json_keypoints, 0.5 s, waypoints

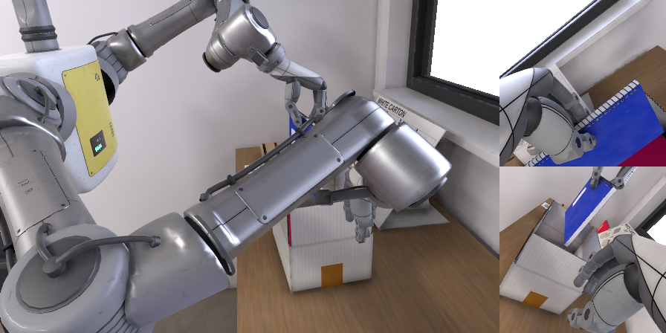R 617 -299 1022, 4 26 -97, 15 95 26, 29, tips 15 28 134, 25 74 135, 7 74 136, -11 74 131. L 584 -75 1133, 2 0 -100, -100 -4 -2, 4, tips 16 -37 134, 24 -58 135, 6 -57 134, -12 -56 131. Base. Camera 429 -822 1365, 3 92 -38, 99 -7 -9
{"right": {"points": [612.4, -330.3, 1138.4, 613.6, -323.0, 1016.1, 620.8, -275.8, 1028.9], "thumb": [14.9, 28.3, 134.4], "index": [25.2, 74.0, 135.2], "middle": [6.5, 73.8, 135.6], "ring": [-11.1, 74.0, 131.4]}, "left": {"points": [581.6, -74.6, 1253.2, 572.3, -75.0, 1133.0, 596.3, -74.0, 1133.5], "thumb": [16.4, -37.5, 134.0], "index": [23.8, -58.2, 135.2], "middle": [5.8, -57.2, 134.5], "ring": [-11.9, -56.4, 131.2]}, "base": [0.0, 0.0, 0.000]}

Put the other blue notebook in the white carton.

{"right": {"points": [613.0, -330.0, 1138.1, 614.2, -322.9, 1015.8, 621.4, -275.5, 1028.7], "thumb": [15.2, 27.9, 134.1], "index": [24.8, 74.1, 134.9], "middle": [6.5, 73.7, 135.8], "ring": [-11.1, 74.5, 131.4]}, "left": {"points": [601.8, -73.7, 1157.9, 559.7, -76.0, 1045.1, 579.0, -75.2, 1039.6], "thumb": [12.4, -61.4, 125.0], "index": [22.7, -46.4, 130.1], "middle": [6.4, -50.3, 130.9], "ring": [-11.7, -54.3, 130.3]}, "base": [0.0, 0.1, 0.000]}
